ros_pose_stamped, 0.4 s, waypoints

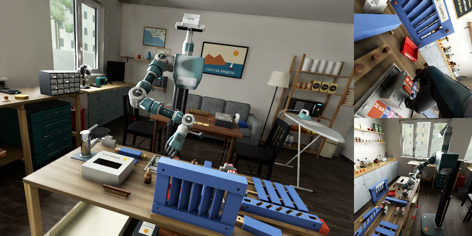R 482 -29 69, -7 -34 -94, 98 -19 -1, 26, tips 15 19 124, 14 73 125, 6 45 63, -10 43 56, -22 42 51. Base. Camera 1298 -55 546, -96 4 -29, -1 99 14
pose: {position: {x: 0.4823, y: -0.0288, z: 0.0686}, orientation: {x: 0.759, y: 0.627, z: -0.138, w: 0.107}}
gripper: {position: 0.0255}
thumb: {thumb_x: 0.0149, thumb_y: 0.0186, thumb_z: 0.1241}
index: {index_x: 0.0145, index_y: 0.0730, index_z: 0.1250}
middle: {middle_x: 0.0062, middle_y: 0.0451, middle_z: 0.0629}
ring: {ring_x: -0.0100, ring_y: 0.0430, ring_z: 0.0562}
little: {little_x: -0.0219, little_y: 0.0419, little_z: 0.0512}
base: {forward: 0.0000, left: 0.0000, turn_left: 0.000}

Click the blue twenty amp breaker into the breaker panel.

pose: {position: {x: 0.4827, y: -0.0297, z: 0.0667}, orientation: {x: 0.763, y: 0.631, z: -0.111, w: 0.084}}
gripper: {position: 0.0104}
thumb: {thumb_x: 0.0163, thumb_y: 0.0362, thumb_z: 0.1211}
index: {index_x: 0.0175, index_y: 0.0562, index_z: 0.1212}
middle: {middle_x: 0.0062, middle_y: 0.0444, middle_z: 0.0625}
ring: {ring_x: -0.0101, ring_y: 0.0432, ring_z: 0.0561}
little: {little_x: -0.0212, little_y: 0.0410, little_z: 0.0519}
